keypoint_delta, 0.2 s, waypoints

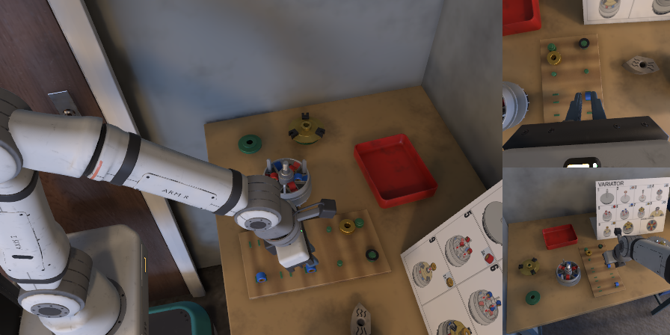R 43 764 395, 37 92 7, 16 1 -99, 16. Camera 829, -7 78 63, 100 9 0

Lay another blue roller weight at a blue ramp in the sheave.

R500504497500500500500500500
